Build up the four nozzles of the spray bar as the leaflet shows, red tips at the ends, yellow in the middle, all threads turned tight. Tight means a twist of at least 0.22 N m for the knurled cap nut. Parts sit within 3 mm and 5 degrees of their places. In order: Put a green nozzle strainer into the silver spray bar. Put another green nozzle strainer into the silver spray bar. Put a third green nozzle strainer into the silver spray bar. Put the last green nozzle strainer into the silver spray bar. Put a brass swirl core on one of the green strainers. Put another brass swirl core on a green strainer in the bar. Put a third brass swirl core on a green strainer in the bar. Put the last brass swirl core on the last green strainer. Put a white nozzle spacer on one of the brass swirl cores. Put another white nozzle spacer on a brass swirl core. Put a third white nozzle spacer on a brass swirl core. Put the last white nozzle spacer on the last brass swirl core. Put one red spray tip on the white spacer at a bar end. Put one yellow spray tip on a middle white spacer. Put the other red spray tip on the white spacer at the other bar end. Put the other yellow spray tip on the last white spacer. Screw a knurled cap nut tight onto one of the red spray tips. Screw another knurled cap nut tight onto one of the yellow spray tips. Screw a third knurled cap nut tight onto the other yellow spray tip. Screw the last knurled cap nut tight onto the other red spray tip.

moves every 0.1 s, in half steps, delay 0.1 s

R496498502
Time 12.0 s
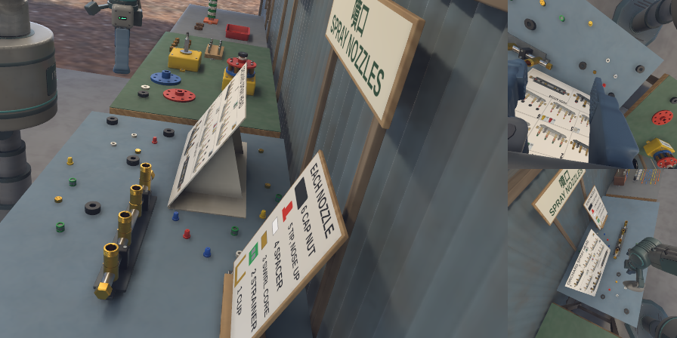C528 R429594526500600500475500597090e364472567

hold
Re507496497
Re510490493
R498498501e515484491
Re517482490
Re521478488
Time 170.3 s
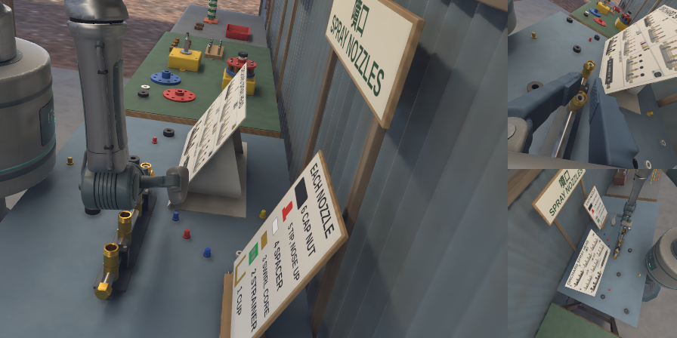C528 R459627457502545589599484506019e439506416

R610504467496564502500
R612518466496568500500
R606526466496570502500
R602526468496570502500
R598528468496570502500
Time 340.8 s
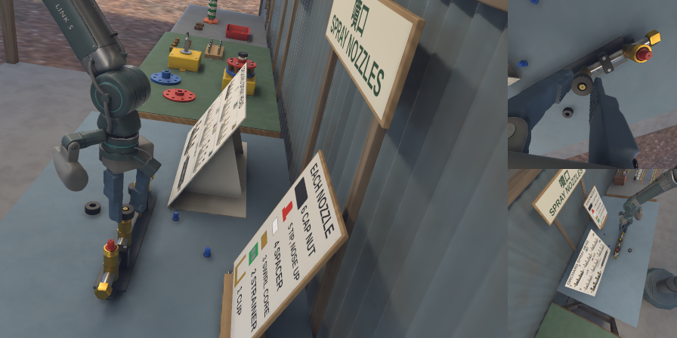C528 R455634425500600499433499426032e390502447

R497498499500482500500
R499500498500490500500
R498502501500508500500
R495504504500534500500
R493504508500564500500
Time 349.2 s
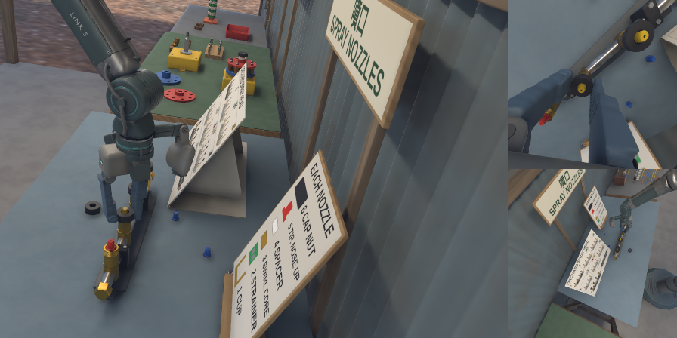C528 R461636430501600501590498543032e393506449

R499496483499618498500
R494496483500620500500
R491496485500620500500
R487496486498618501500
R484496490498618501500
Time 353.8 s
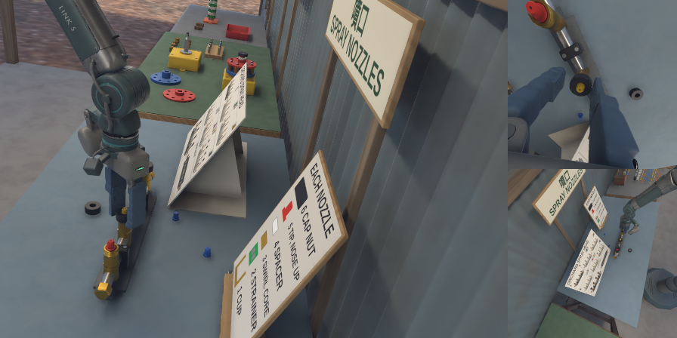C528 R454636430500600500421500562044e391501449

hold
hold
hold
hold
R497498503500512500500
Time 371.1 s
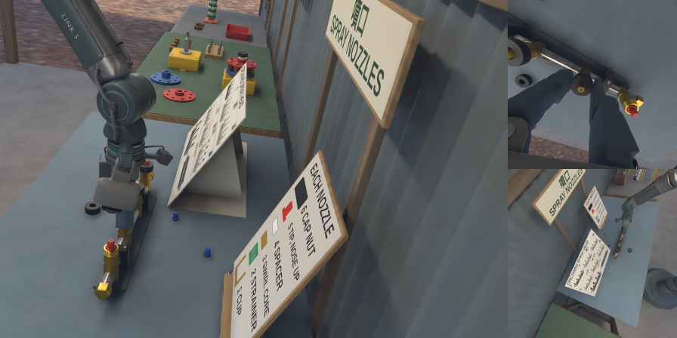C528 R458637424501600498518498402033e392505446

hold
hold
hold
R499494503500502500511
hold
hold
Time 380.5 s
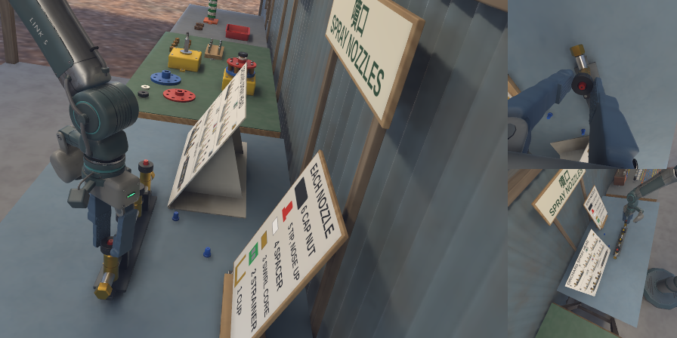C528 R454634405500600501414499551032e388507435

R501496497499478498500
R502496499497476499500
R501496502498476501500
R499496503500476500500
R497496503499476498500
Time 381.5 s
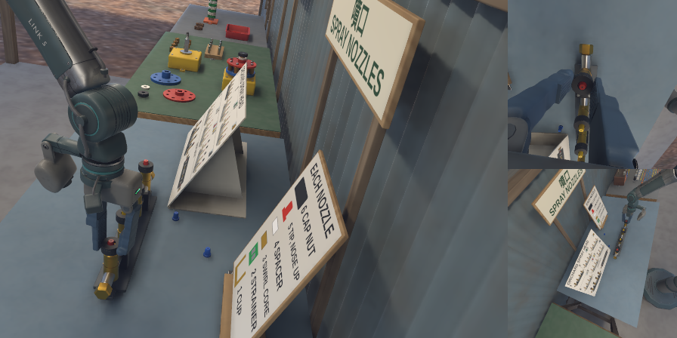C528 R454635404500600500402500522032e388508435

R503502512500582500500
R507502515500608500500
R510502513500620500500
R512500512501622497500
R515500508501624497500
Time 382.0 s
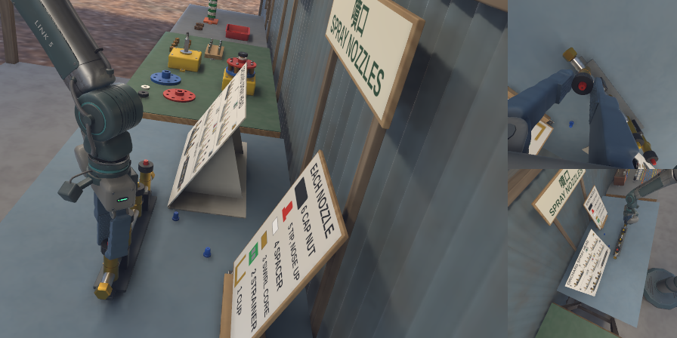C528 R455635406500600501450499586032e389509436

R515500504500624500500
R515500500500622500500
R514500498499622498500
R515500493499624498500
R511500490499624498500
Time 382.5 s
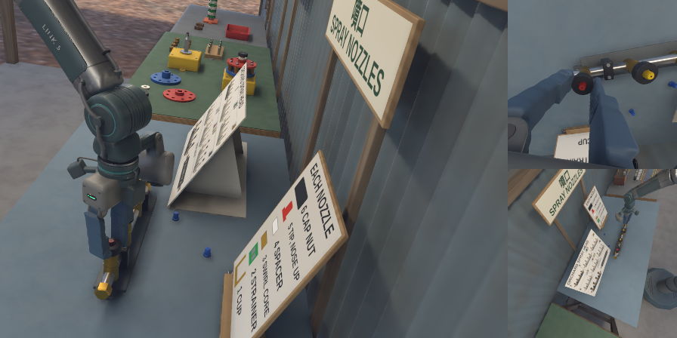C528 R460635406501600501553499585032e390511436

R508500488499622498500
R505500487499622498500
R501500484499622498500
R497500484499624498500
R495500485498624501500
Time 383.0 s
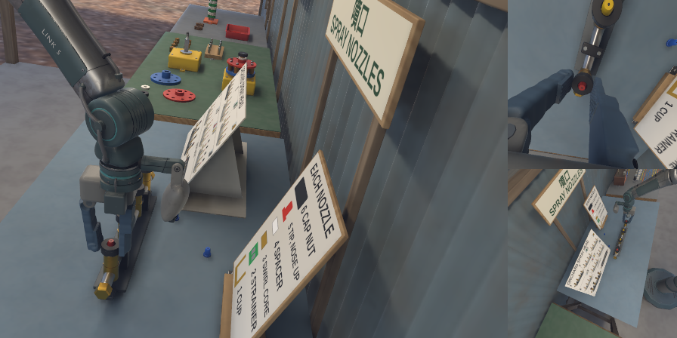C528 R461635403502600500600498494032e390514435

R491500486500624500500
R488500488500622500500
R485500492500622500500
R484500494498622501500
R483500497500620500500
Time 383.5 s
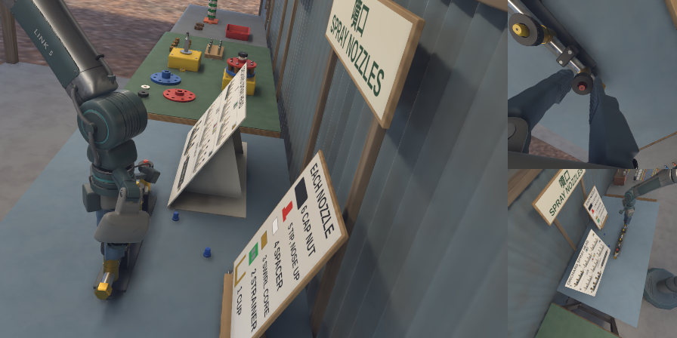C528 R459635399502600499542498409032e389514433

R485500500500600500500
R487500501500574500500
R493500503501540502500
R496500502501516502500
hold
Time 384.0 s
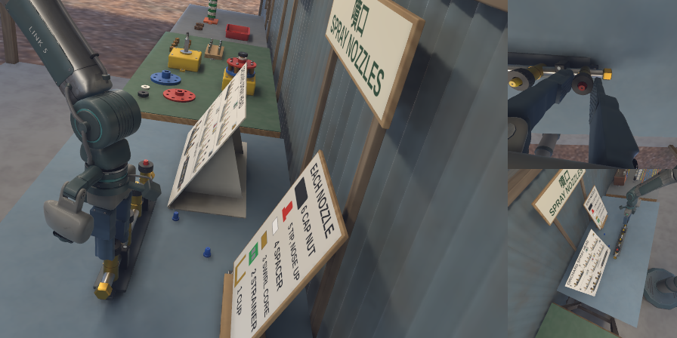C528 R457635399501600499478499402032e388512433

hold
R498500501500500500512
hold
hold
hold
hold
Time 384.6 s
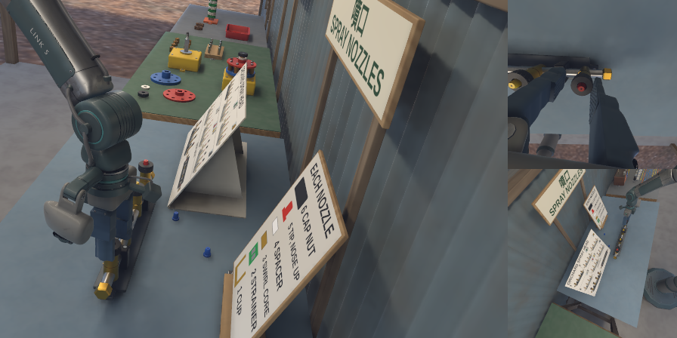C528 R457636399500600499477499403044e389512433

R497494503
R499496503499496498500
R499498498499486498500
R501500497500468500500
R505500497500436500500
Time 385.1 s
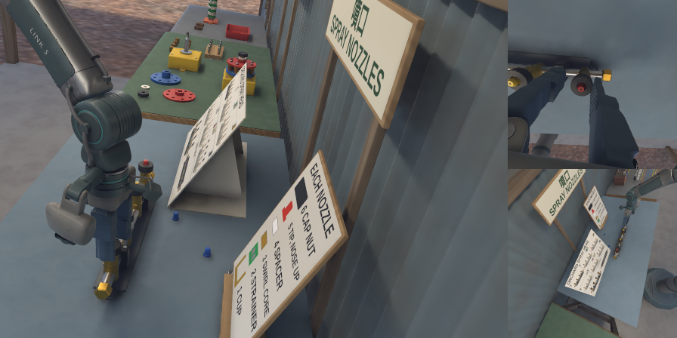C528 R457636398501600498484499401044e388512433

R513498500500406500500
R516496506500388500500
R514496511500384500500
R511498515499384498500
R509496515499386498500
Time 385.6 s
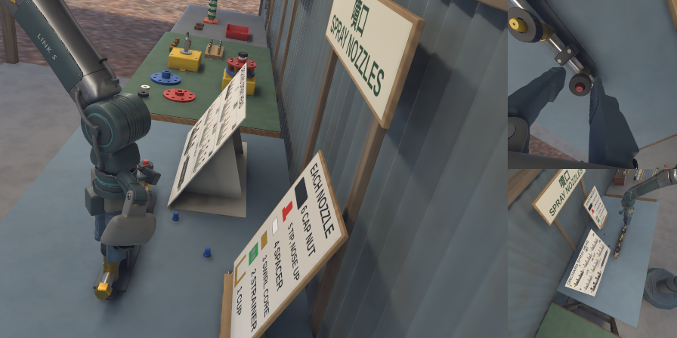C528 R461636399501600499565499424044e390515433

R506496517499386498500
R504496518500386500500
R500496520500386500500
R496498520500386500500
R491496519499384498500
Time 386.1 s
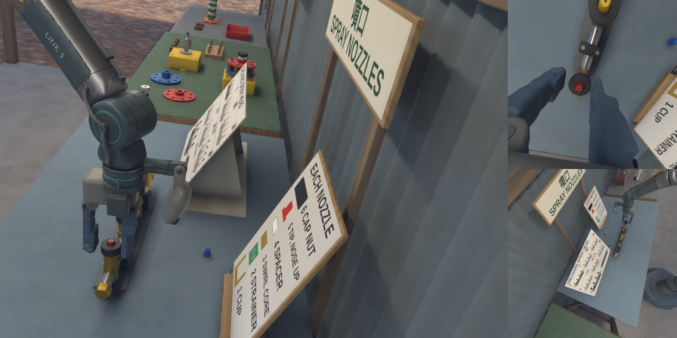C528 R462636404502600500599498514044e390515435

R487496519500384500500
R485496516500386500500
R482498513500386500500
R480496509500386500500
R478496506500386500500
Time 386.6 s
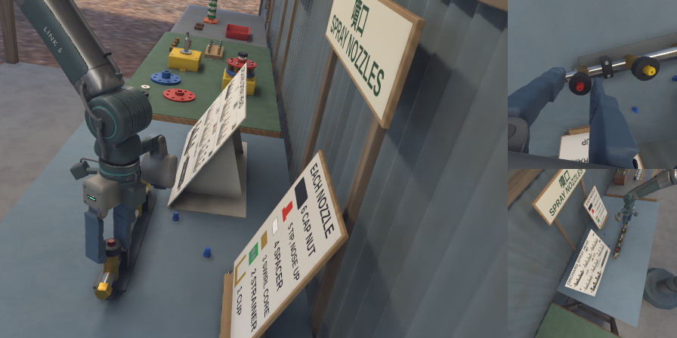C528 R460636407502600501540499592044e390512437

R478496501500384500500
R478498499500384500500
R480496496500386500500
R481498491498386501500
R483496488498386501500
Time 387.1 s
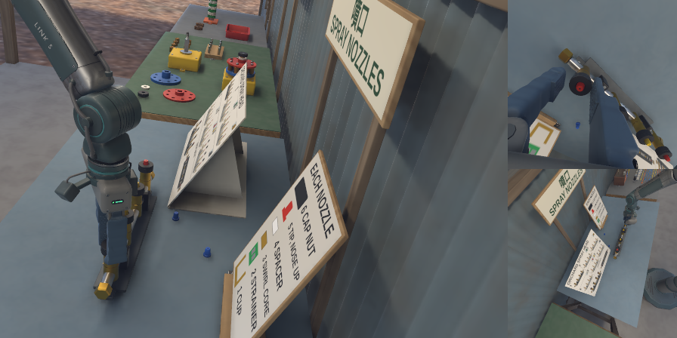C528 R455636407501600501443499582044e389508436

R487498486498390501500
R495496489500416500500
R498498492500448500476
R499496498500476500500
hold
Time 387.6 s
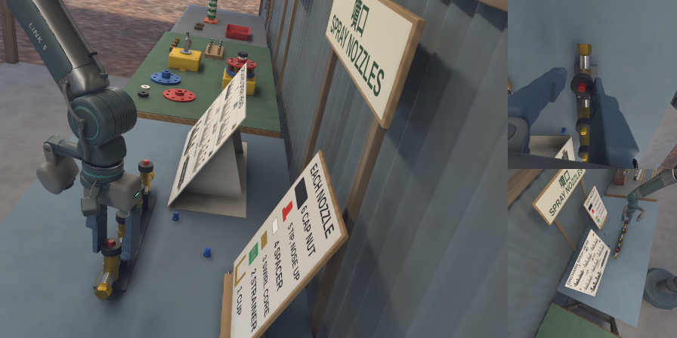C528 R453636404500600500403500523034e388509435

R498496501
R498496501500504500500
R500496504500524500500
R502496508499550498500
R503496512499582498500
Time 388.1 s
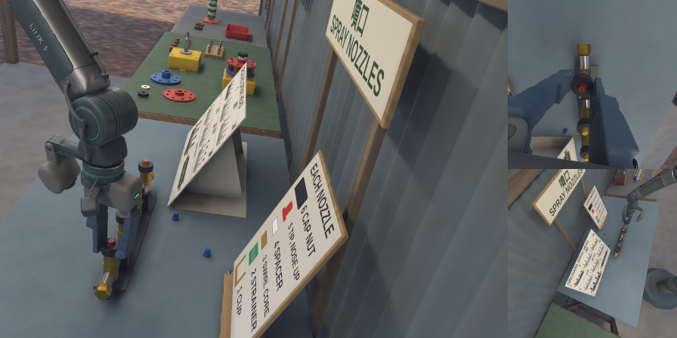C528 R454636404499600500405499532032e388509435

R509496514500606500500
R510496513500618500500
R513496509499622498500
R514496507499622498500
R515496504499620498500
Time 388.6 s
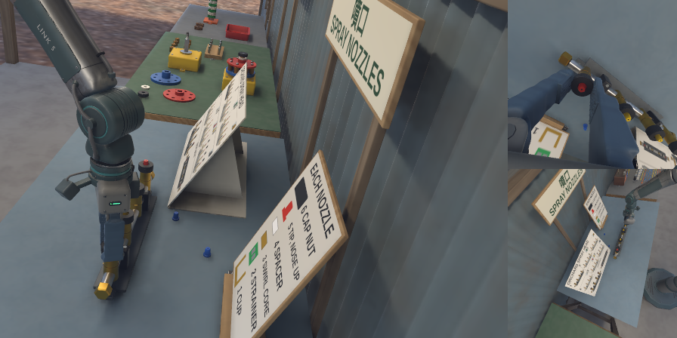C528 R456636407500600501473499596032e389510436

R515496500499620498500
R514496496499620498500
R512496492499622498500
R511496490499622498500
R508496488500622500500
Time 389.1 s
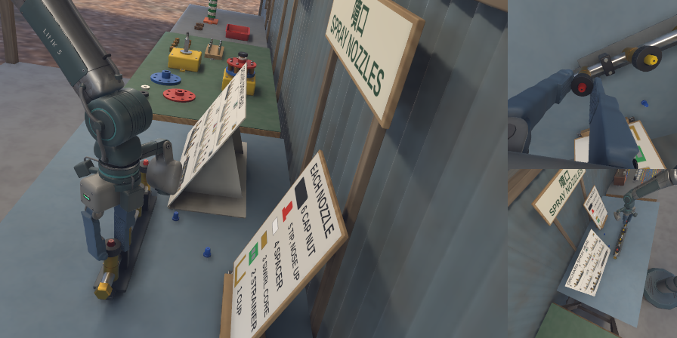C528 R460637406501600501571498570032e390512436

R505496487500620500500
R501496484500620500500
R498496486500620500500
R495496485500622500500
R491496486500622500500
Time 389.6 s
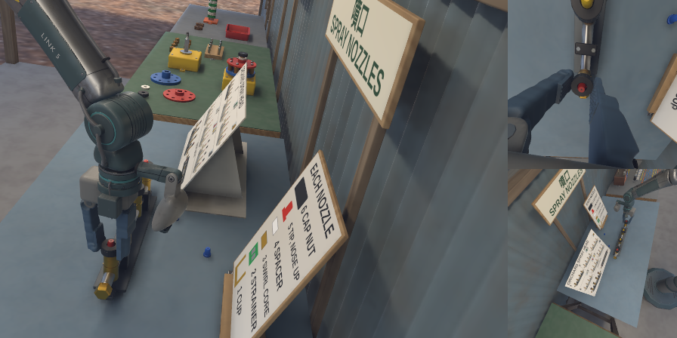C528 R461637402502600500596498472032e390515434

R488496488500622500500
R485496492500622500500
R484496494500622500500
R483496497501618502500
R485496500501598502500
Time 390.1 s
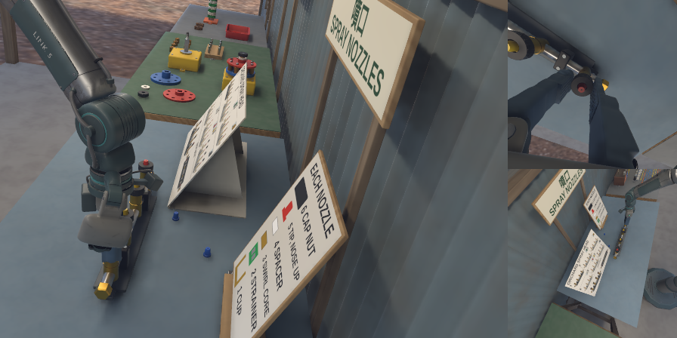C528 R458637399501600498521498402032e389514433

R488496503500572500500
R495496503500538500500
R496496502500514500500
hold
hold
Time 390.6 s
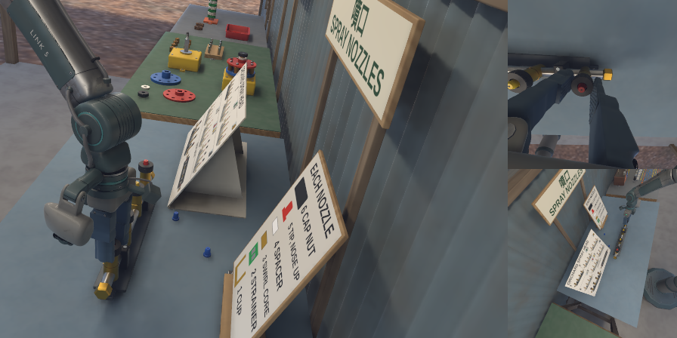C528 R456637399500600498478498403032e389512433

R498496501500500500512
hold
hold
hold
R497496503500496500500
R498496501500486500500
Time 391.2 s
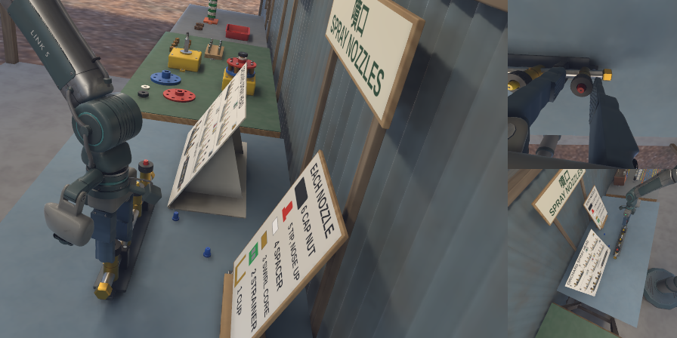C528 R457637399500600498477498403044e389512433

R501496497500468500500
R507496497500436500500
R513496500500406500500
R516498506500388500500
R514498511500384500500
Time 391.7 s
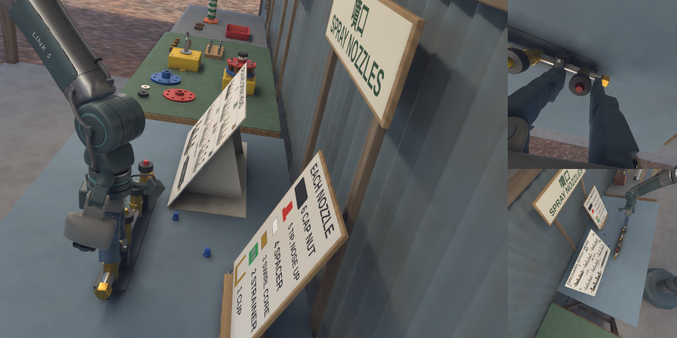C528 R459636398501600498519498402044e389514433

R510498513499384498500
R509496515499386498500
R506496517500386500500
R504496518500386500500
R500496520500386500500
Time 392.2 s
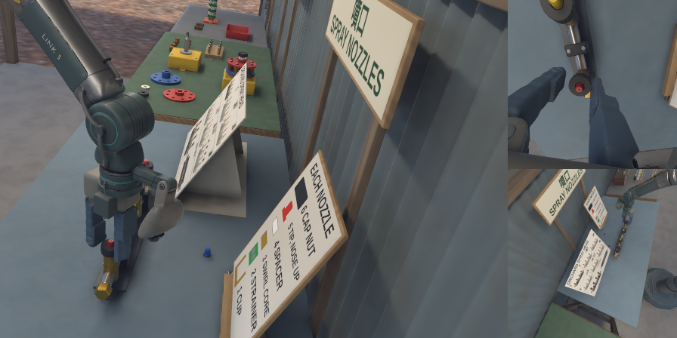C528 R462637401502600499594498465044e390516435

R496496520500386500500
R492496521500384500500
R487496519502384499500
R483498517500386500500
R481496511500386500500
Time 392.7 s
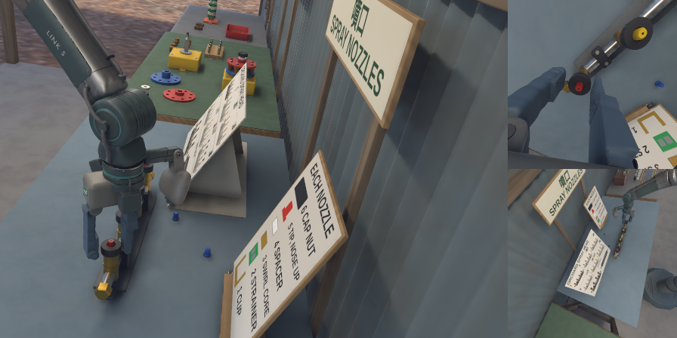C528 R461637406502600500579498561044e390513436

R480496509500386500500
R478496506500386500500
R479498503500384500500
R479496498500384500500
R480496494500386500500
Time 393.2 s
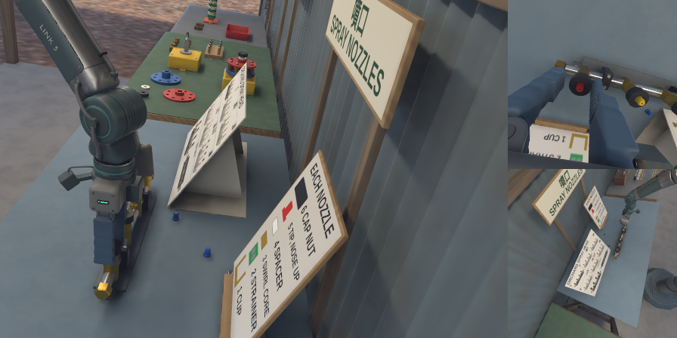C528 R457637408501600501490499600044e389510437

R481496491500386500500
R484498490498384501500
R488498488498390501500
R492498488500418500500
R498496492500448500476
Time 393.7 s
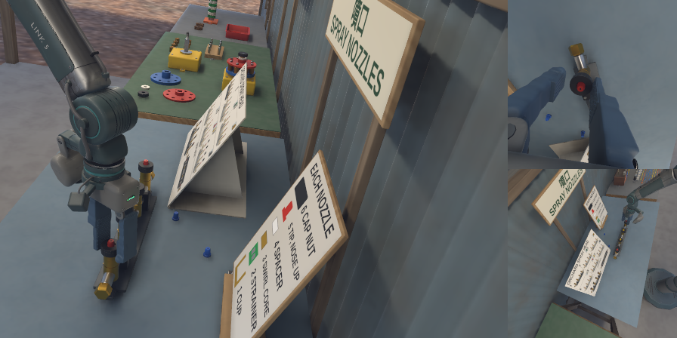C528 R454637405500600500411500545044e388508435

R500496496500476500500
hold
hold
R498496501499504498500
R500496504499524498500
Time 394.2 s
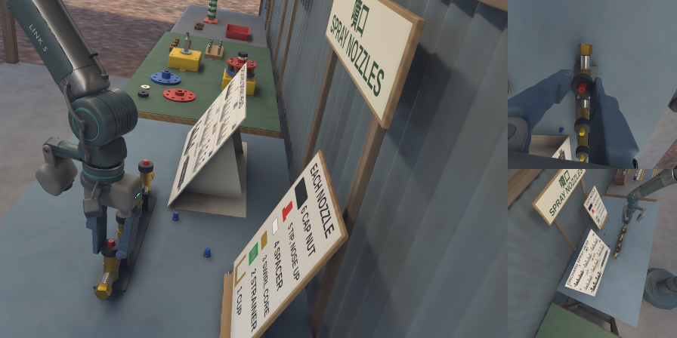C528 R453637404499600501403499522032e388509434

R502496508499550498500
R503496512499582498500
R508496512499606498500
R510496513500618500500
R513496509500622500500
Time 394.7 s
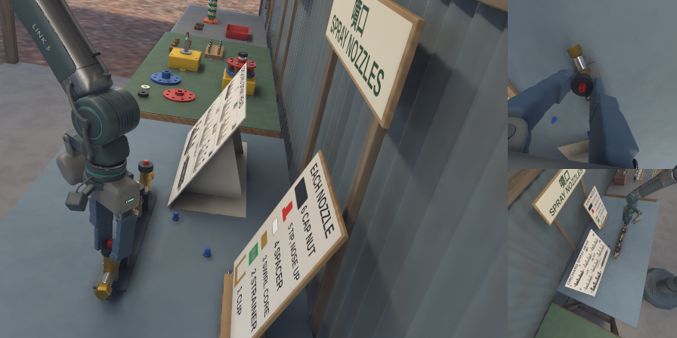C528 R455637406500600501427499568032e389509435

R514496507499622498500
R515496504499620498500
R515496500499620498500
R514496496499622498500
R514496491499622498500
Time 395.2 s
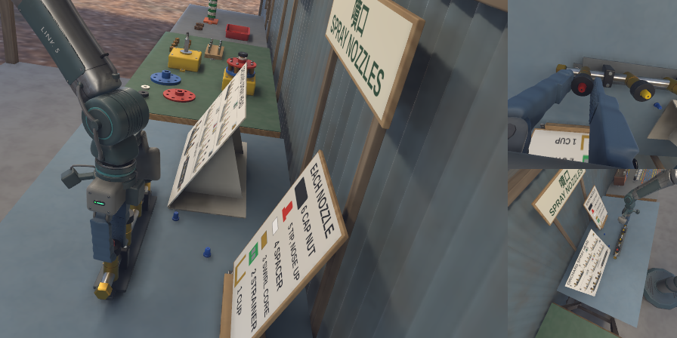C528 R458637407501600501525499597032e390512436

R511496490499620498500
R508496488499620498500
R505496487499620498500
R501496484500622500500
R497496484500622500500
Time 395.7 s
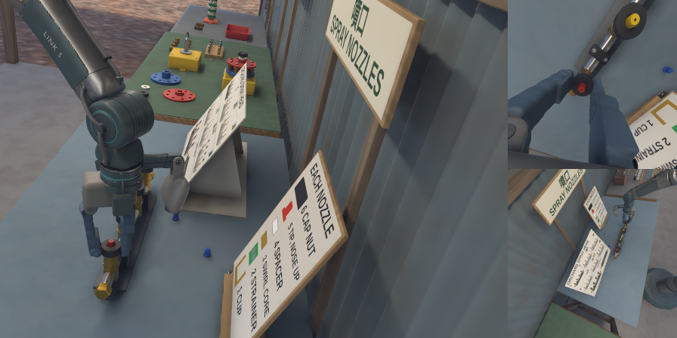C528 R461637404502600500597498525032e390514435

R495496485500622500500
R491496486500620500500
R488496488500620500500
R485496492500622500500
R484496494500622500500
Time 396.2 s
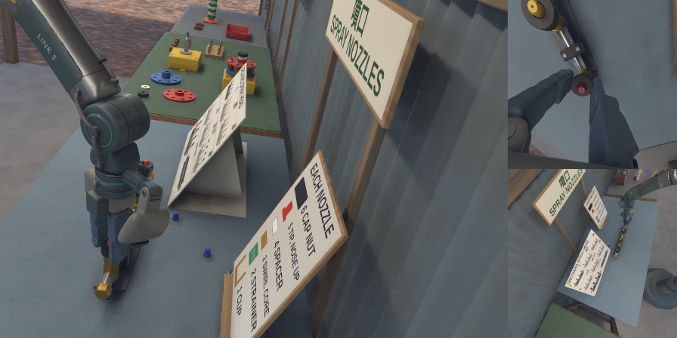C528 R460637400502600499568498427032e390515433

R483496497500618500500
R485496500500598500500
R489496501500572500500
R495496503500540500500
R496496502
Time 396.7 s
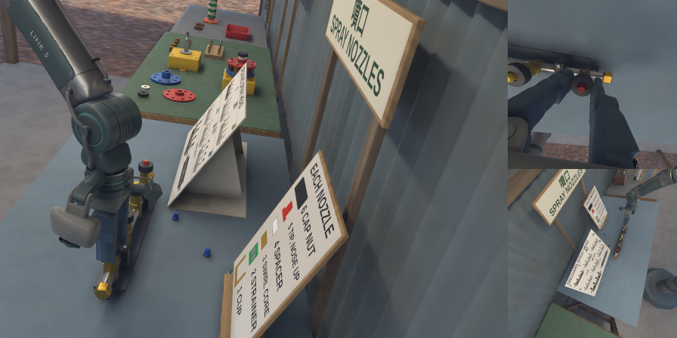C528 R457637399501600498484499401032e389513433

hold
hold
R498496501500500500512
hold
hold
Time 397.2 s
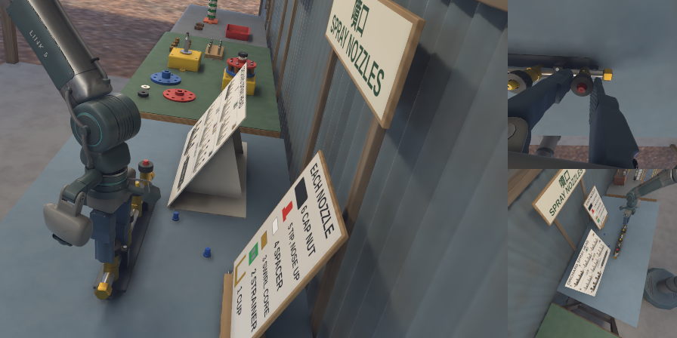C528 R457637399501600498477498403041e389512433

hold
R498496501500492500500
R499496498500478500500
R505498496500450500500
R511498499500416500500
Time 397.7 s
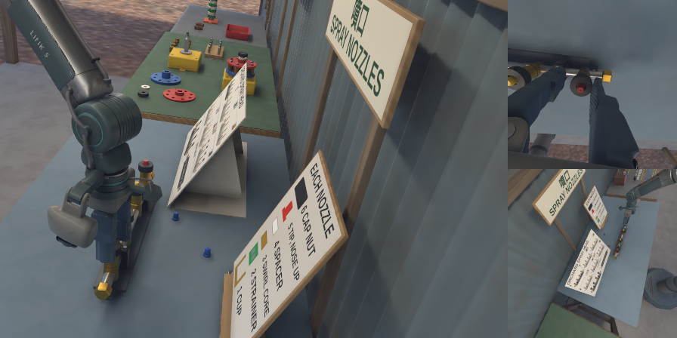C528 R457637398501600498488499401044e389513433

R515496504500390500500
R516496510500380500500
R513496514500380500500
R511498515499380498500
R508496516499380498500
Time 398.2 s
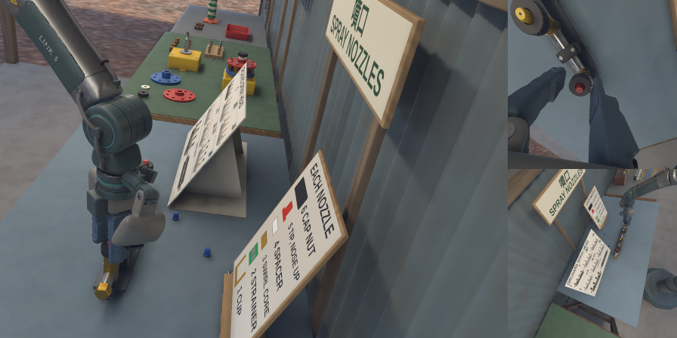C528 R461637400501600499575499434044e390516433

R502496519499380498500
R499496522500380500500
R497496521500382500500
R492496521500382500500
R489496518500380500500
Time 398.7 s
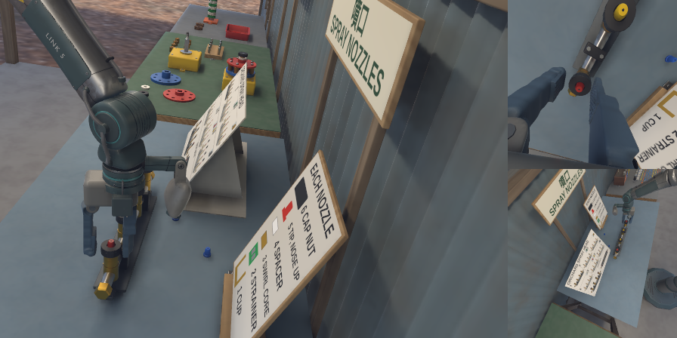C528 R462637404502600500595498533044e391515436

R483498517500380500500
R482498513500380500500
R480496509500380500500
R478496506500380500500
R477496502500380500500
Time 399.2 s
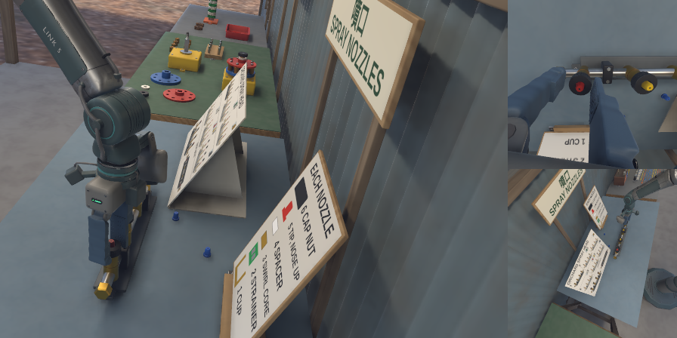C528 R459637408501600501517499598044e390511437

R477496498500380500500
R479496492500380500500
R480498490500380500500
R485498487498380501500
R489496485498382501500
